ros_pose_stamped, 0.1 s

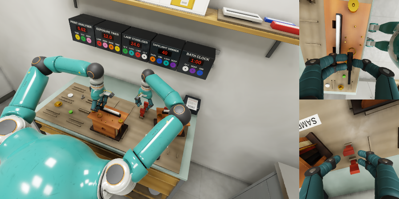R 569 -153 119, 0 0 -100, 24 97 0, 42, tips 0 -30 145, 12 29 147, -12 29 146. L 385 37 191, 0 0 -100, -100 -2 0, 8, tips 0 14 129, 12 -11 130, -12 -11 130. Base. Camera -101 -327 823, 72 15 -68, 32 -94 13
right_pose: {position: {x: 0.5692, y: -0.1533, z: 0.1194}, orientation: {x: -0.122, y: -0.993, z: 0.000, w: 0.001}}
right_gripper: {position: 0.0419}
right_thumb: {thumb_x: 0.0000, thumb_y: -0.0300, thumb_z: 0.1454}
right_index: {index_x: 0.0115, index_y: 0.0292, index_z: 0.1467}
right_middle: {middle_x: -0.0115, middle_y: 0.0288, middle_z: 0.1464}
left_pose: {position: {x: 0.3847, y: 0.0371, z: 0.1911}, orientation: {x: -0.715, y: 0.700, z: 0.000, w: 0.003}}
left_gripper: {position: 0.0084}
left_thumb: {thumb_x: 0.0000, thumb_y: 0.0144, thumb_z: 0.1288}
left_index: {index_x: 0.0115, index_y: -0.0112, index_z: 0.1301}
left_middle: {middle_x: -0.0115, middle_y: -0.0110, middle_z: 0.1301}
base: {forward: 0.0000, left: 0.0000, turn_left: 0.000}

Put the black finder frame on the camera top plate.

right_pose: {position: {x: 0.5691, y: -0.1534, z: 0.1196}, orientation: {x: -0.122, y: -0.993, z: -0.001, w: 0.001}}
right_gripper: {position: 0.0424}
right_thumb: {thumb_x: 0.0000, thumb_y: -0.0302, thumb_z: 0.1450}
right_index: {index_x: 0.0115, index_y: 0.0293, index_z: 0.1466}
right_middle: {middle_x: -0.0115, middle_y: 0.0296, middle_z: 0.1463}
left_pose: {position: {x: 0.3584, y: 0.0076, z: 0.1831}, orientation: {x: -0.699, y: 0.715, z: -0.002, w: -0.001}}
left_gripper: {position: 0.0000}
left_thumb: {thumb_x: 0.0000, thumb_y: 0.0119, thumb_z: 0.1274}
left_index: {index_x: 0.0115, index_y: -0.0086, index_z: 0.1290}
left_middle: {middle_x: -0.0115, middle_y: -0.0084, middle_z: 0.1290}
